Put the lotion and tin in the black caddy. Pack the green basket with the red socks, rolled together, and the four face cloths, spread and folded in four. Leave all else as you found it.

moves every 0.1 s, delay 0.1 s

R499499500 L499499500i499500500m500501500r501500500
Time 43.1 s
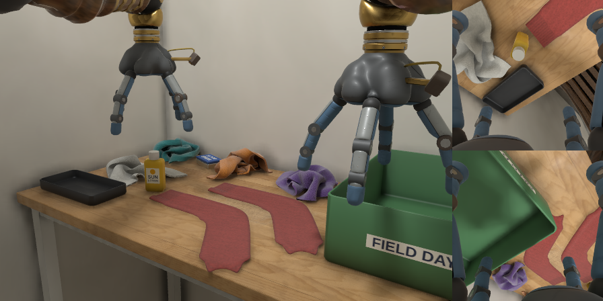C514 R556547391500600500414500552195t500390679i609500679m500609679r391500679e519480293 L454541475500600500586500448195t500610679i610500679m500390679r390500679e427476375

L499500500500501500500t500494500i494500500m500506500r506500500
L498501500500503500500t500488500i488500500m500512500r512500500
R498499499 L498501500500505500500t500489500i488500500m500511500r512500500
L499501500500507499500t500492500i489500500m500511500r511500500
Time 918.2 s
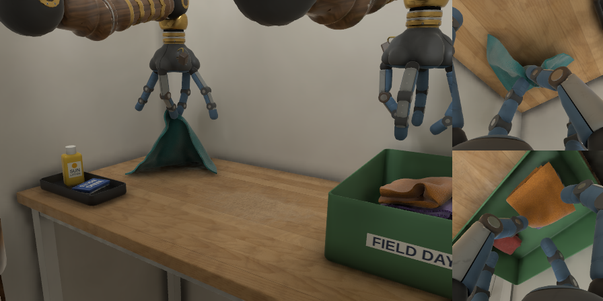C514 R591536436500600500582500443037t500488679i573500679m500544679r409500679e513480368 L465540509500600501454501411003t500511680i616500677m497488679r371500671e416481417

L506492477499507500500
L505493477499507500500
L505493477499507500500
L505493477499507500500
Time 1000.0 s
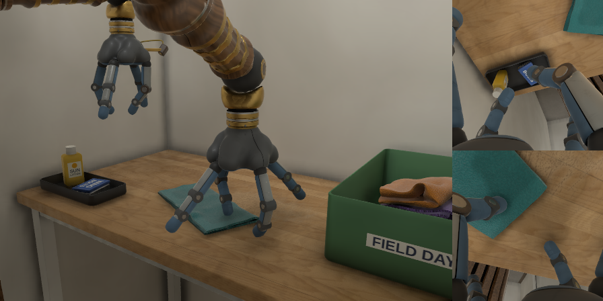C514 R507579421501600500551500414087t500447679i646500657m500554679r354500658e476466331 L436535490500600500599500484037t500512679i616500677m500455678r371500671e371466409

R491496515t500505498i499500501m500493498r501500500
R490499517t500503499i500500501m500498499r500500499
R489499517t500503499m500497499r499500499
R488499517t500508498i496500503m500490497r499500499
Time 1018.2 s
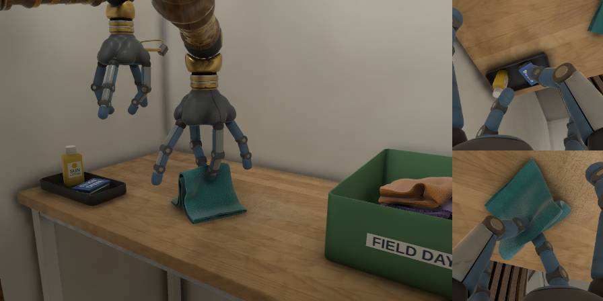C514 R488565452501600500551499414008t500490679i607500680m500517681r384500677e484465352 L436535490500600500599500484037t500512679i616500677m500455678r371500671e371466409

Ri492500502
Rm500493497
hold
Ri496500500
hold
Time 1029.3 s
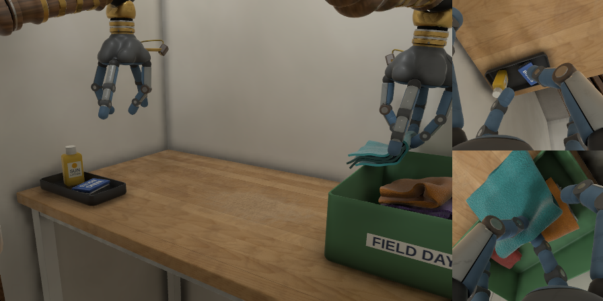C514 R592544440491599506582511444007t500489680i573500679m498515681r384500677e519471367 L436535490500600500599500484037t500512679i616500677m500455678r371500671e372481409

hold
hold
hold
hold
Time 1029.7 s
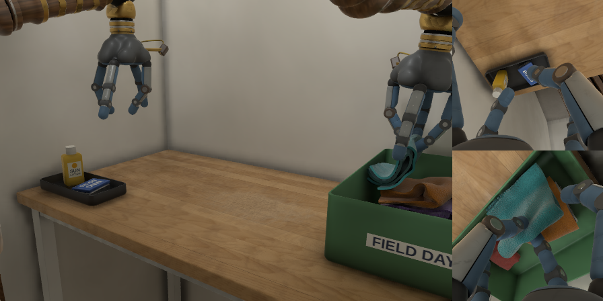C514 R593545439490599507582512444007t500489680i573500679m498515681r384500677e520470367 L436535490500600500599500484037t500512679i616500677m500455678r371500671e372481409

hold
hold
hold
hold
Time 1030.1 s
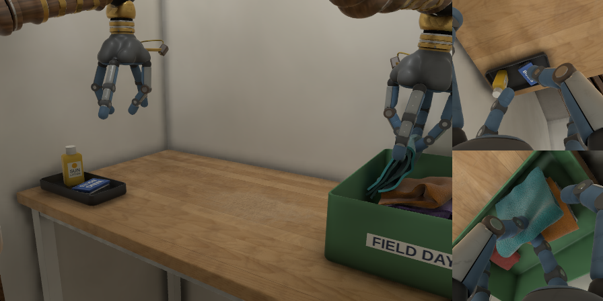C514 R593545439490599507582512444007t500489680i573500679m498515681r384500677e520470367 L436535490500600500599500484037t500512679i616500677m500455678r371500671e372481409

hold
hold
hold
hold
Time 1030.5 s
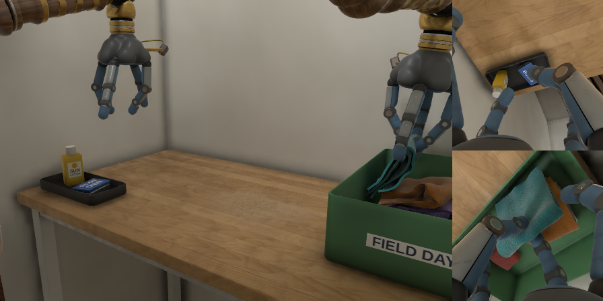C514 R593545439490599507582512444007t500489680i573500679m498515681r384500677e520470367 L436535490500600500599500484037t500512679i616500677m500455678r371500671e372481409

R500501499501500501500
R502503498501500502500
R504505496502500502500
R506506496502500502500
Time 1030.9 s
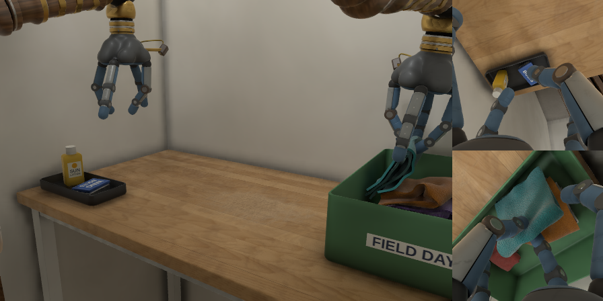C514 R594546439488599508581514444007t500489680i573500679m498515681r384500677e521470367 L436535490500600500599500484037t500512679i616500677m500455678r371500671e372481409

R507508495502500503500
R507509495503500503500
R507509494503500503500m502491496
R508508494503500503500
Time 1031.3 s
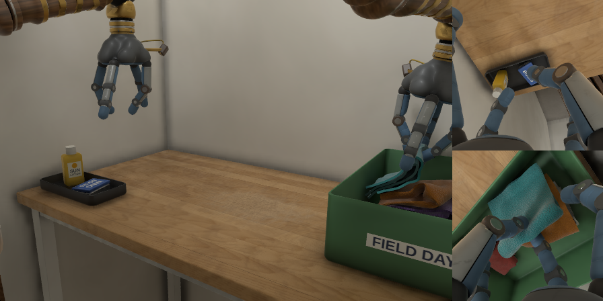C514 R597551437484598511581519444007t500489680i573500679m498515681r384500677e524468368 L436535490500600500599500484037t500512679i616500677m500455678r371500671e372481409

R508508493502500503500
R508508492502500502500
R509506493502500501500
R509506493501500501500
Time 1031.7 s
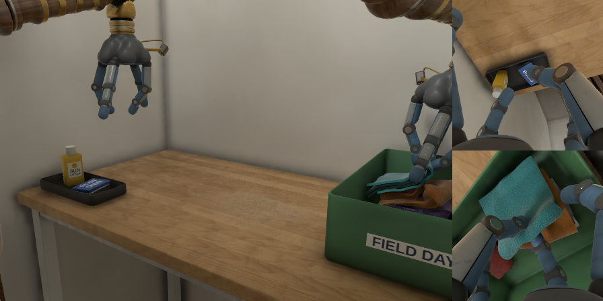C514 R601555434479597514580525445007t500488680i573500679m498514681r384500677e529466368 L436535490500600500599500484037t500512679i616500677m500455678r371500671e372481409

R509506492
R509504492
R508503492500500500500
R507501493
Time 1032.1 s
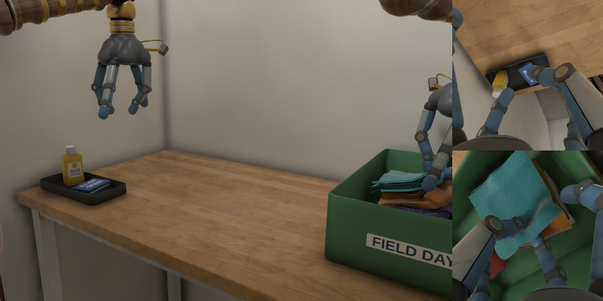C514 R605558431478596515579527445007t500488680i573500679m498515681r384500677e534463369 L436535490500600500599500484037t500512679i616500677m500455678r371500671e372481409

R506500495
R504499496
hold
R499499499500500499500
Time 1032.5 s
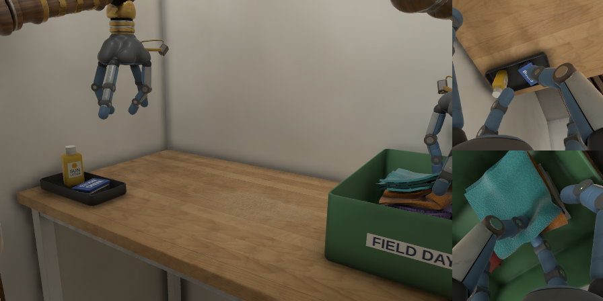C514 R608559429478596515579527445007t500488680i573500679m498515681r384500677e536462369 L436535490500600500599500484037t500512679i616500677m500455678r371500671e372481409

hold
hold
hold
Rt500499499m502504500
hold
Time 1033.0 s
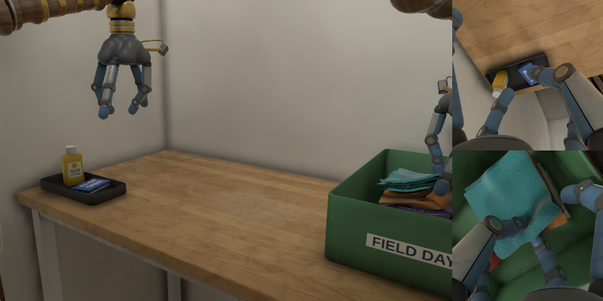C514 R609559429478596515580526445007t500488680i573500679m498515681r384500677e536462369 L436535490500600500599500484037t500512679i616500677m500455678r371500671e372481409

Rt500500499m501504500
Rm501504500
Rm501504500
Rm501504500
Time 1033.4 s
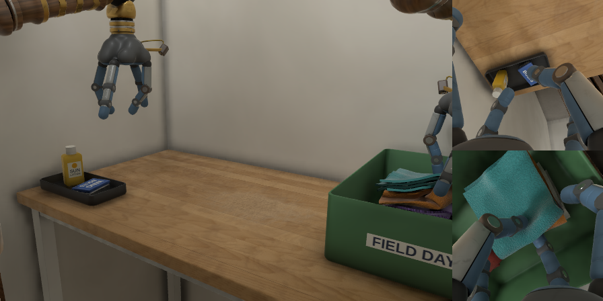C514 R609559429478596515580526445014t500487679i573500679m499520681r384500677e536462369 L436535490500600500599500484037t500512679i616500677m500455678r371500671e372481409

Rm500504500
Rm500504500
Rm500504500
Rm500504500
